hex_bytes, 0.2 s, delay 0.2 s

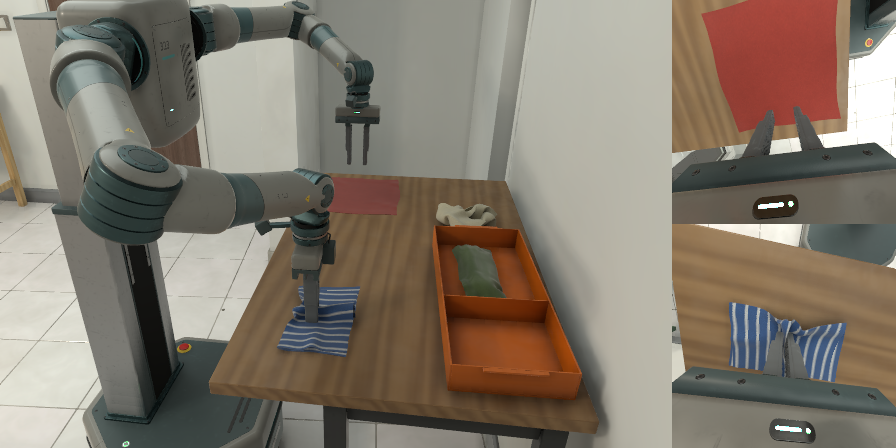R -50 611 826, -1 100 0, 11 0 99, 6. L 61 543 1513, -1 100 -5, -99 0 14, 36. Base. Camera 625, 0 45 89, 100 1 0

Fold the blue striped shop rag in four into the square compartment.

7FF7FF7DA800800800F13800800800800800800B79800800800
